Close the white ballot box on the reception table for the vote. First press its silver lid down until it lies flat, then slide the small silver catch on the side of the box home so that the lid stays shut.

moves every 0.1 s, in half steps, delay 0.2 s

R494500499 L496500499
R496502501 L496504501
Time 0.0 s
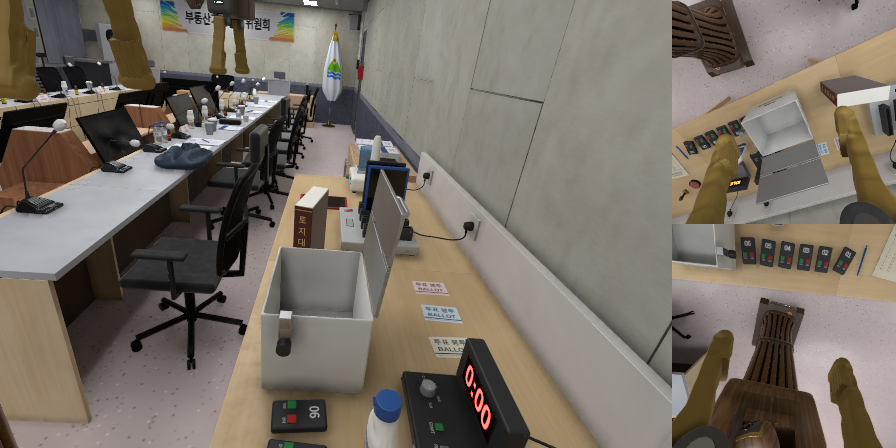C524 R455509322500600500485500401100e390441278 L449510443500600499515501599100e400436386

R496516501e536546506 L496516501e531536503
R496536501e536564506 L496536501e530554504
R496556499e536580504 L496556501e531570503
R496566499e536586504 L496564501e532576505
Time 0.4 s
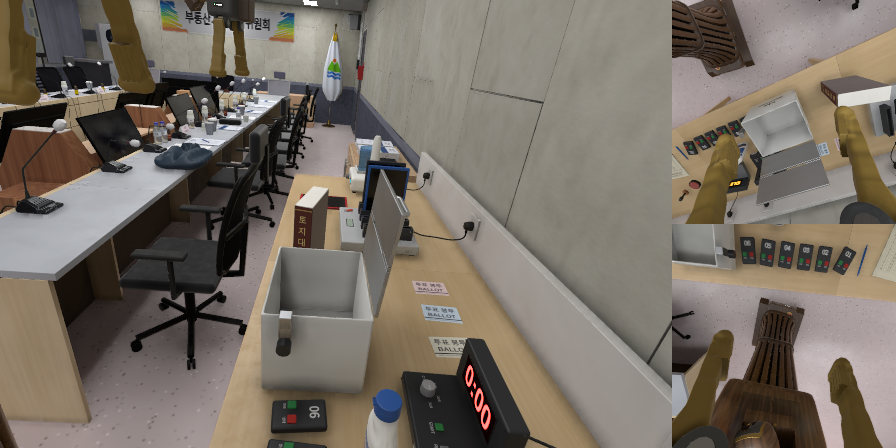C524 R455510322500600500485500401100e390441278 L449511443500600499515501599100e400436386

R496564499e536586504 L496564501e531576503
R496560501e534584505 L496560501e530576504
R494552501e532582505 L496552501e529574502
R494538501e530578506 L496538501e527570502
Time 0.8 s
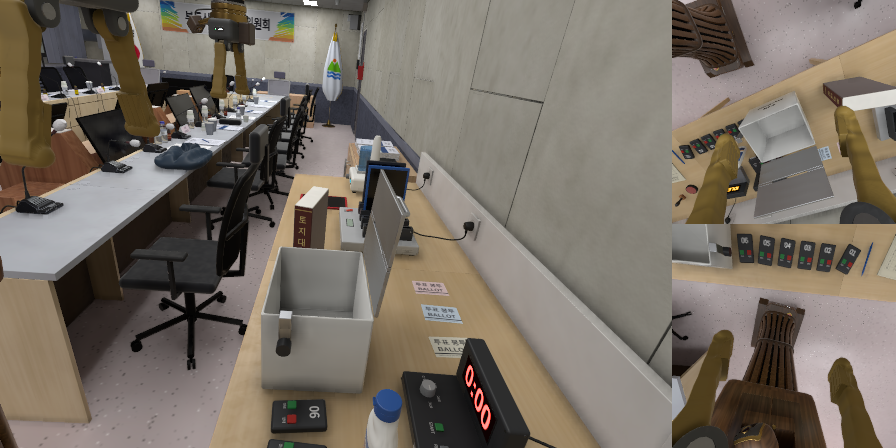C524 R455520322500600500485500401100e390450278 L449521443500600499515501599100e401445386

hold
hold
hold
hold
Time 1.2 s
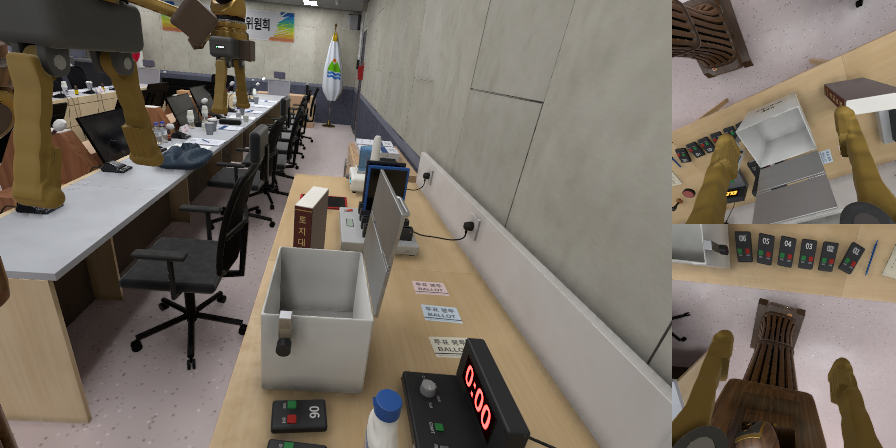C524 R455526322500600500485500401100e390458278 L449527443500600499515501599100e400453386

hold
Re542530495
Re556540475
Re570552456
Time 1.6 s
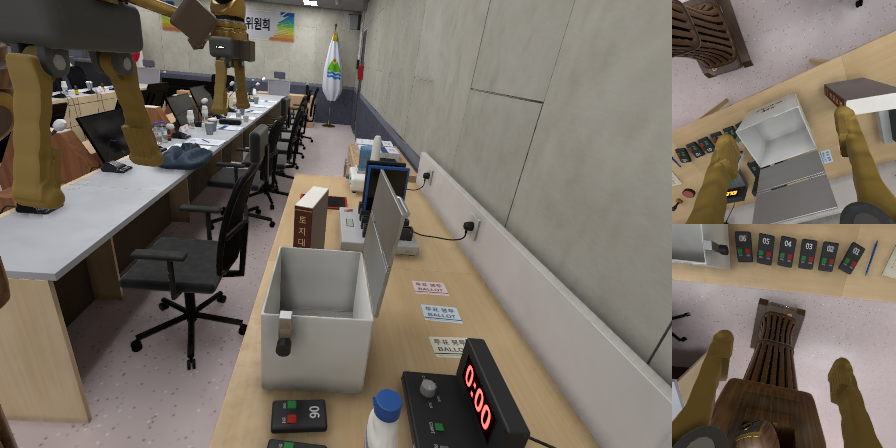C524 R455526322500600500485500401100e390459278 L449527443500600499515501599100e400453386

Re580564445
Re582574447
Re583582451
Re581588459
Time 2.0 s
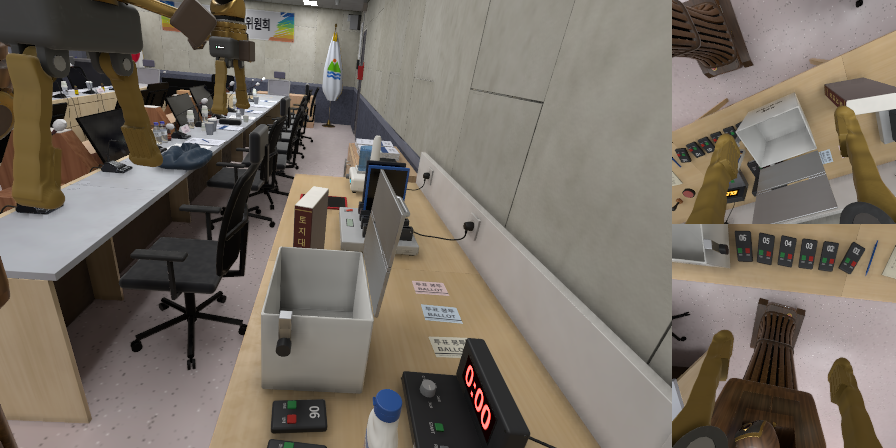C524 R455526322500600499486499401100e395462272 L449527443500600499515501599100e400453386

Re579592466
Re574596475
Re570600484
Re566604494
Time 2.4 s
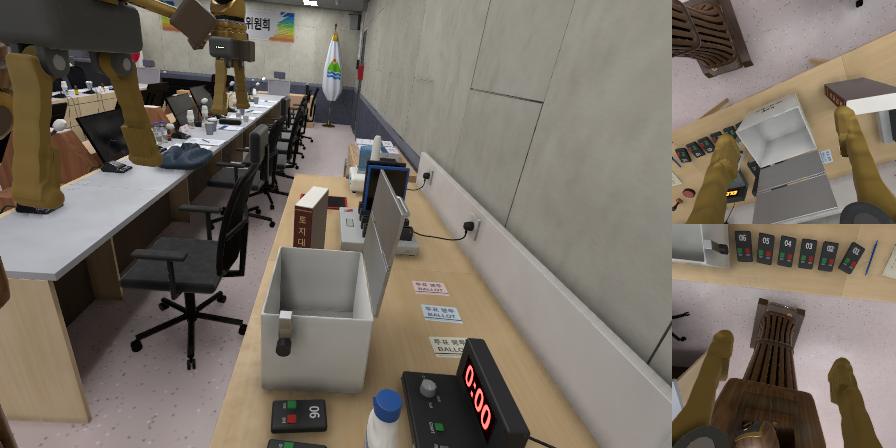C524 R455526322500600500485500401100e404471263 L449527443500600499515501599100e400453386

R496500501e562606503
Re557608510
R496502501500500500460e549602516 L498498500500500500460
R499510504501498496460e539586518 L506500501502504498460
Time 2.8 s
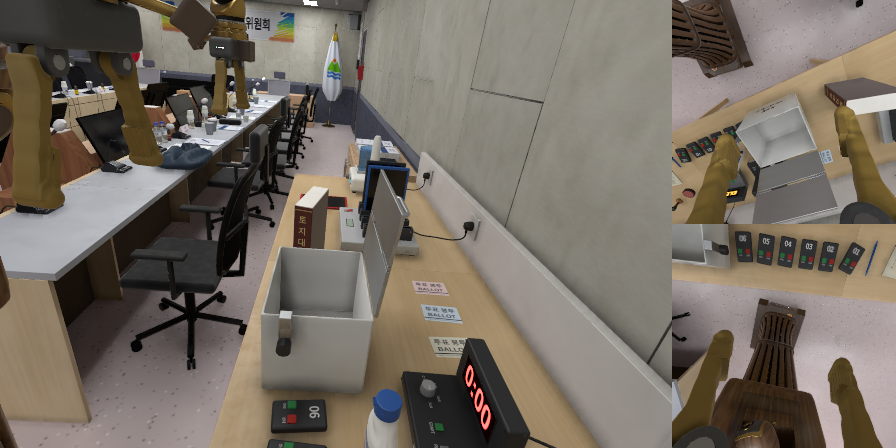C524 R455526322500600500485500401100e413484259 L449527443500600499515501599100e400454386

R504520509502494491460e528568514 L518500500503510495460
R513540520505486485460e520556508 L540502497507520492500
R521558528507480478460e516554500 L560502495510530490500
R529576537510474473460e515558495 L580504492513538485460
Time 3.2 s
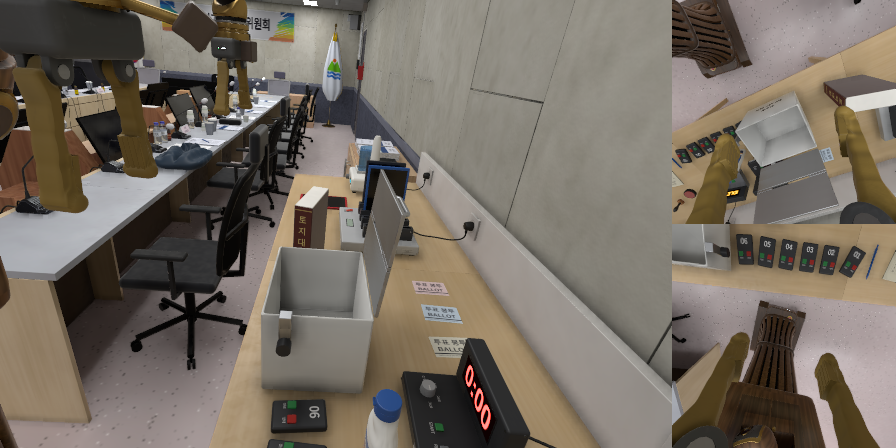C524 R456528323502600500487501401061e419497259 L451527443501600500518500598100e401454386

R533588540513470468465e516566490 L590506492515542482500
R534592542515468466500e513566483 L596506491515546482500
R532594542515468464500e513574485 L596508491515546482500
R532596542515468464500 L598508491515546482500
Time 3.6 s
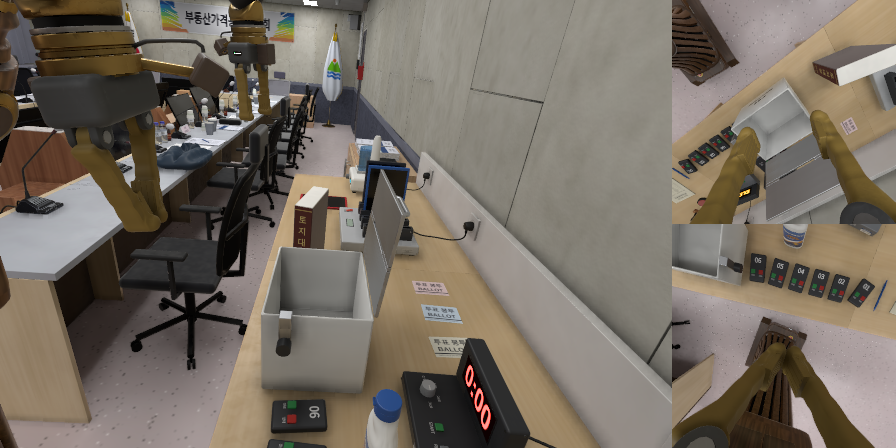C524 R461540328516598507501507400000e421504258 L464528442509599506536492593056e403455386

R531598540515466464500 L598508491516546480500
R531598538515466464500e504580481 L598508491516546480500
R529598537515466464500e502586483 L598510489516546480500e561548523
R529598537515468464500e499590486 L596510489514546480500e563552525
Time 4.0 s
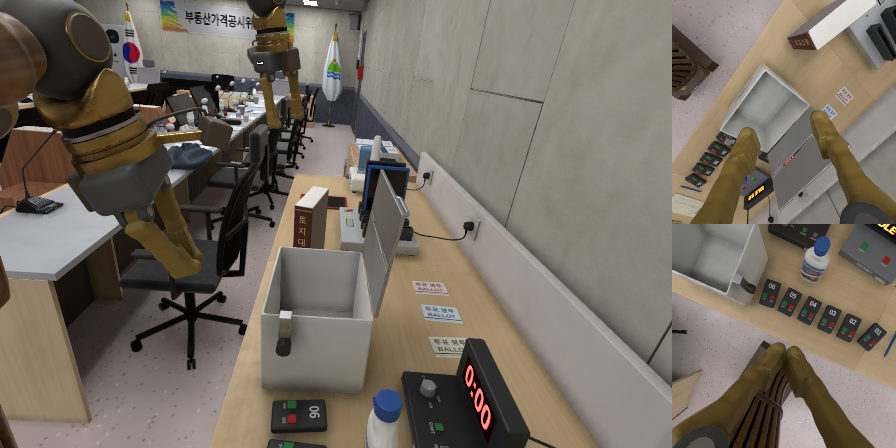C524 R467555334532593519520512403000e422514254 L480530441520598510557481580056e407457389

R528598535515468466500e497588488 L598510489514546480500
R524600536513468466500e493588489 L598514489515548482500
R523602532513468464500e489590488 L596514491516546480500
R523602530515468464500e485594489 L596514491516546480500
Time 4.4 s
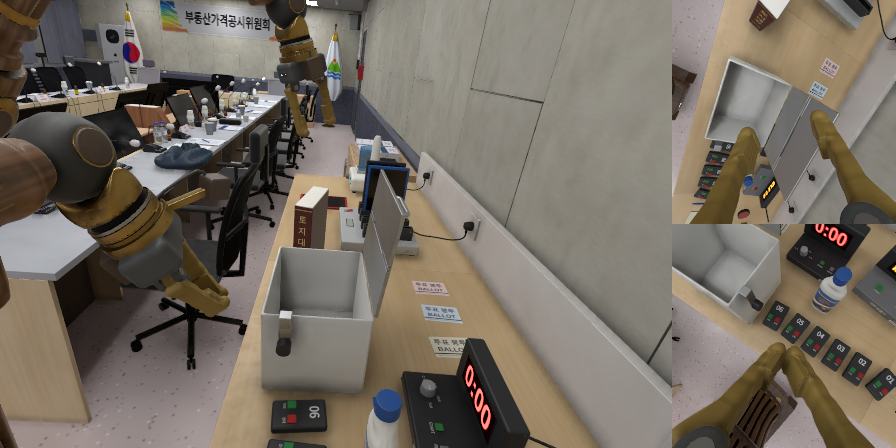C524 R472571340544584532539514409000e422526251 L496532439531594511572469562056e411461392

R521602528515468464500e482594494 L594516489516546480500
R520604526515466464500e479594497 L594518489514546480500
R518604525513468464500e476592501 L592518488515546482500
R515602521513468466500e475586508 L588520491515546482500
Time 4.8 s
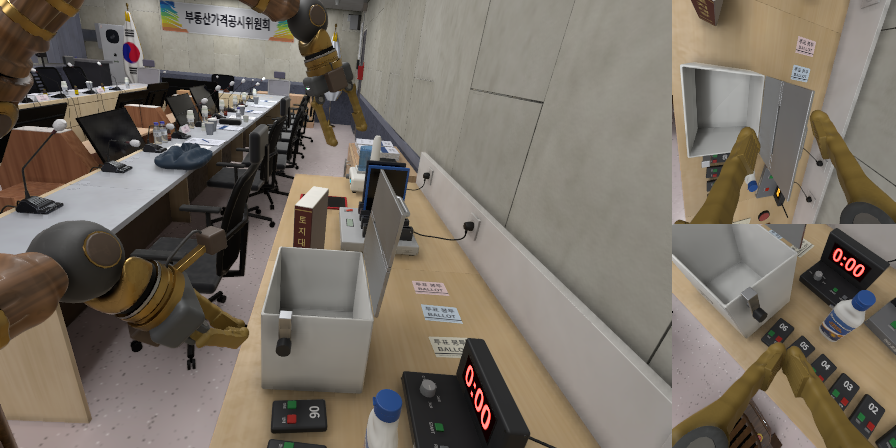C524 R476587345552571546557511419000e421539249 L512534437543590509582457539056e417467397

R512596518512470469500e474578512 L582520490515544482500
R509584512510474473500e480564519 L570520491513538483500
R505570511509478477500 L556518492509530486500
R502550508507484484500 L536514494506522490500
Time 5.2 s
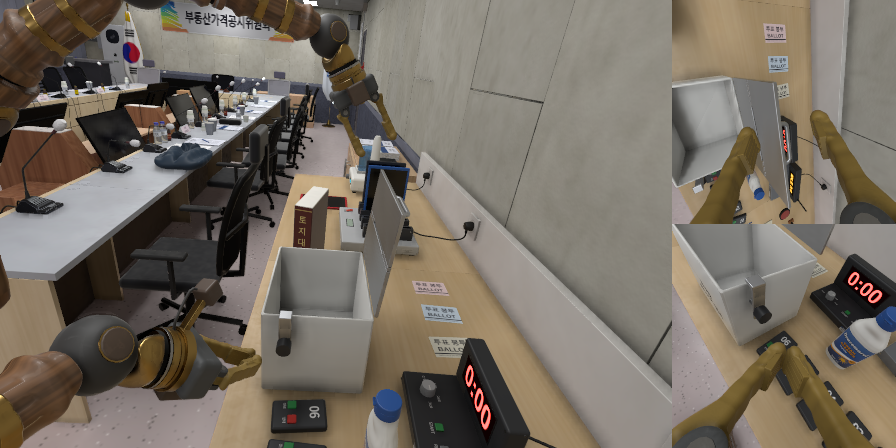C524 R480602348555558560571505430000e416553248 L527537435552585504584448515056e423475403

R497534505506490489500 L520508498505514493500
R495518503 L506504499503508495500
R492510502
hold
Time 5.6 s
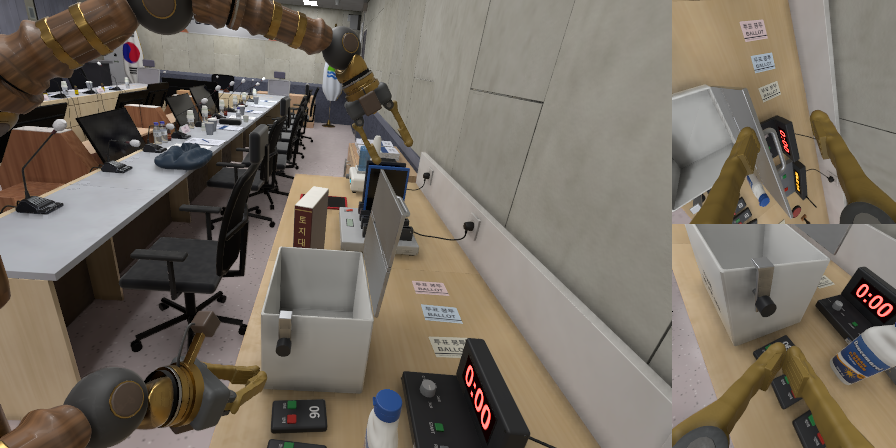C524 R481610350554551567577500437000e413561249 L534540435556583501583444502056e428483407

hold
hold
hold
hold
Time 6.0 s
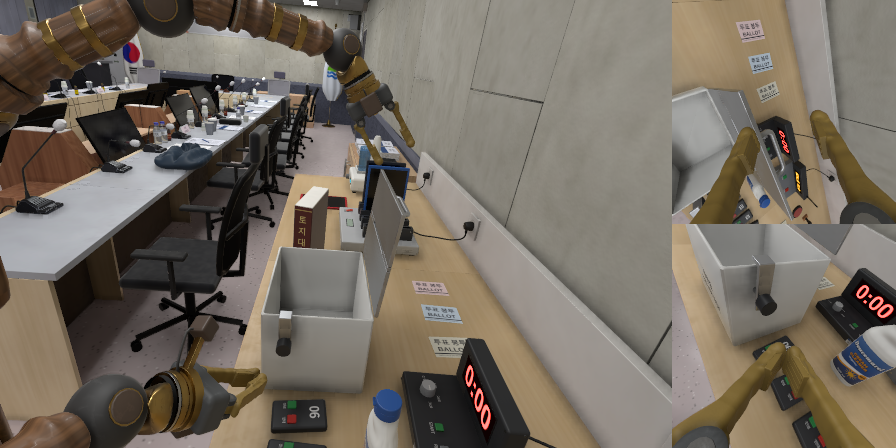C524 R481611350555550567578500437000e412563249 L535540435557582501582443501056e428484407

hold
R490500502 L487496499
R488500503
L487496497
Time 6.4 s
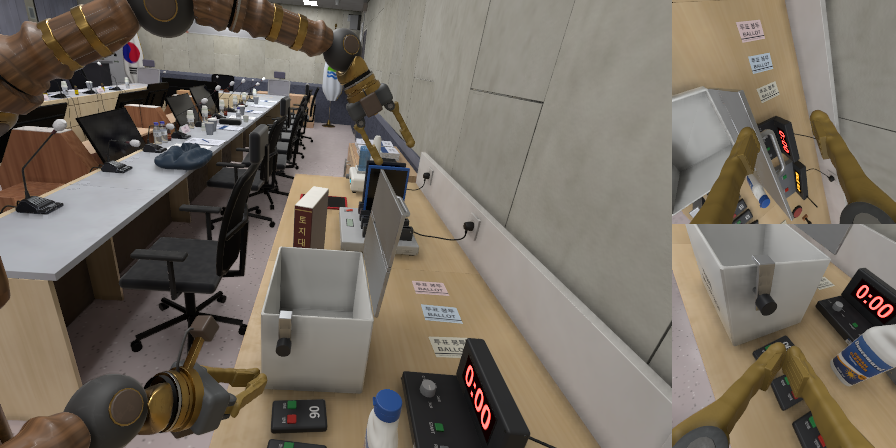C524 R481611350555550567577500437000e412563249 L535540435557582501582443501056e428484407

hold
hold
hold
L487512499
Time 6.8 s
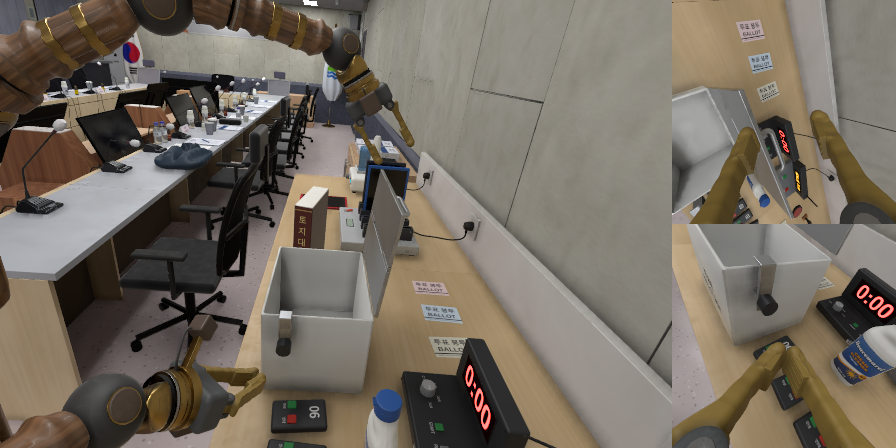C524 R481611350555550567577500437000e412563249 L534540434557582501582443501056e428483407

L487528499
L487554499
L485576499
L484588500
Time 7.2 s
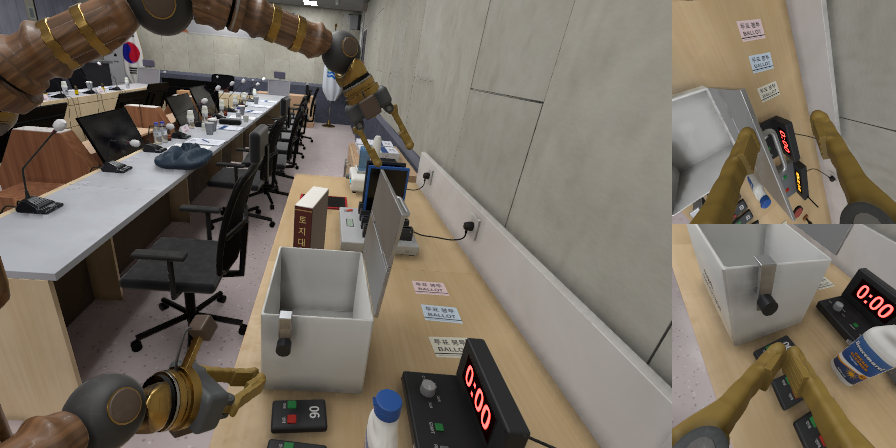C524 R481611350555550567577500437000e412563249 L534542434557582501582443501056e428483407

L480588500500500498500
L470574503
L458560503
L439540503
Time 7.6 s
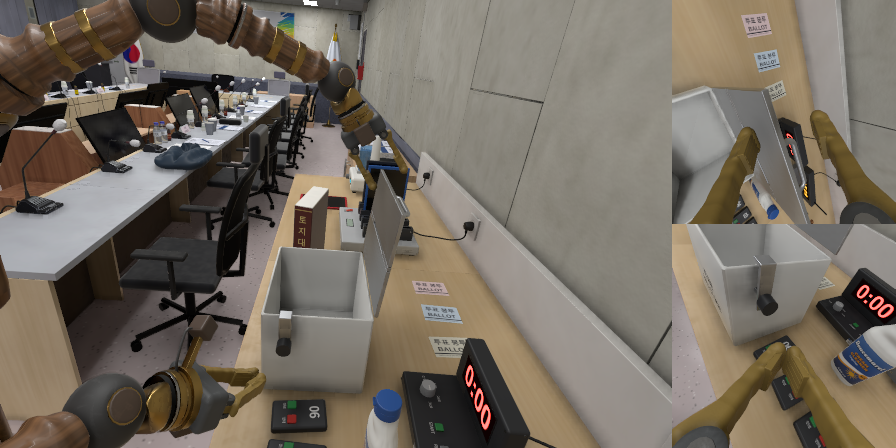C524 R481611350555550567577500437000e412563249 L533555434557582501582443501056e429485408

L422526501
L402520499502500498500
L385528501501500496500
L380538502500500492500
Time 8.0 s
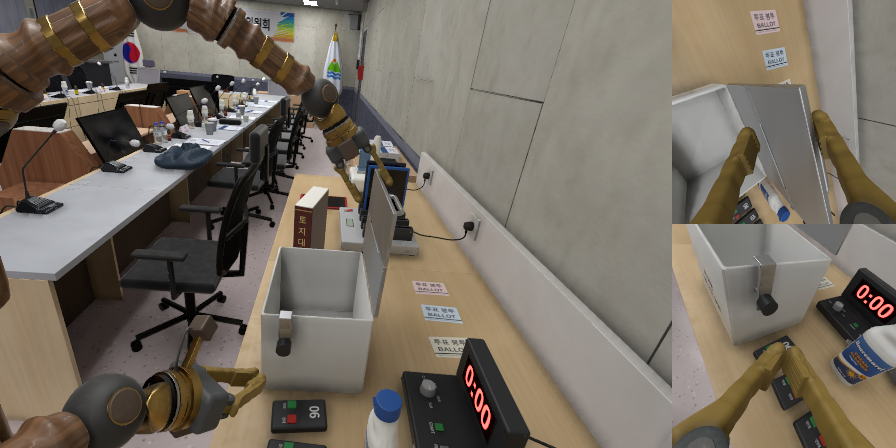C524 R481611350555550567577500437000e412563249 L525562434558581501581442501056e425482411

L377546501500500490500
L381558500499500488500
L387568498501500485500
L399582498501500485500
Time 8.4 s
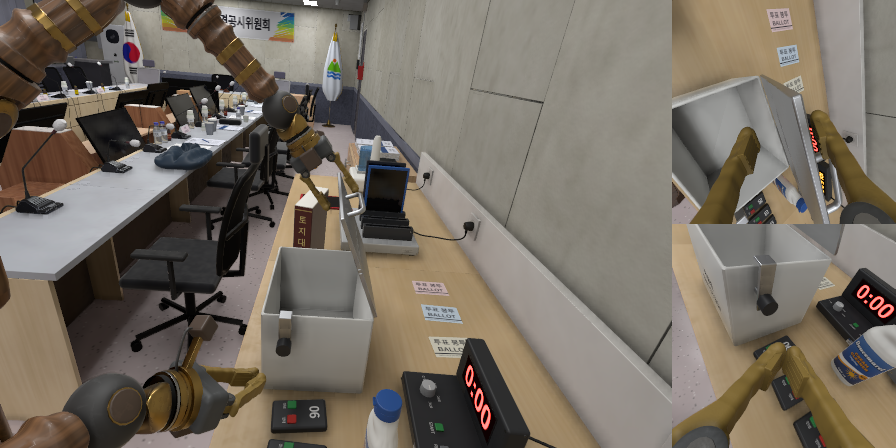C524 R481611350555550567578500437000e412563249 L507568434562579501578438501056e414474422

L412588499501500485500
L428592500500500490500
L443590500500500492500
L453576502
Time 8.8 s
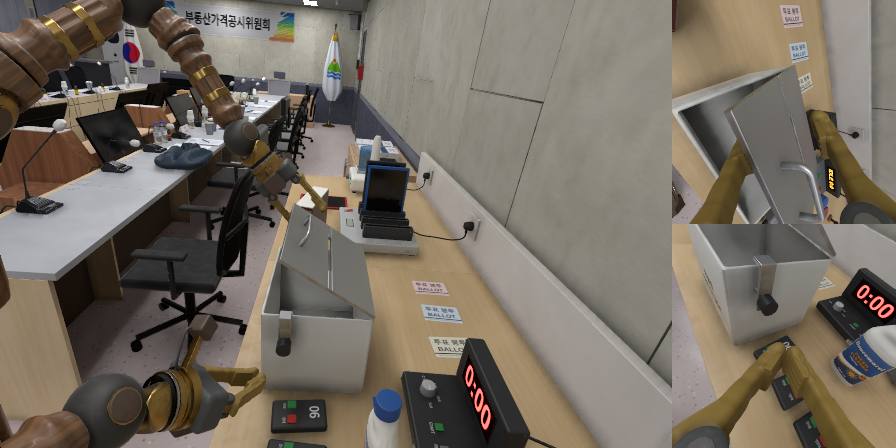C524 R481611350555550567578500437000e412563249 L492581434568573501573432501056e403480441

L458562503
L460540505
R492500502 L460522503
R499504506 L460510505
